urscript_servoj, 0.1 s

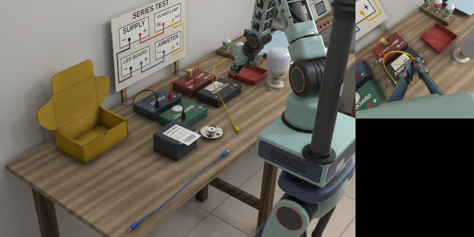R joints 30 42 -8 116 -23 -19 18, 523 -350 130, 54 -33 -77, -47 -88 5, 11. Torso joints 437. Base. Camera -503 1221 1090, 55 -64 -54, -76 -65 0
servoj([0.5220, 0.7319, -0.1481, 2.0316, -0.4091, -0.3332, 0.3123])
rq_move(235)
set_torso([0.437])
set_base([0.000, 0.000, 0.0000])

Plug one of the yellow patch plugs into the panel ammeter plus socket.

servoj([0.5420, 0.7913, -0.1225, 2.0090, -0.3929, -0.3682, 0.3376])
rq_move(255)
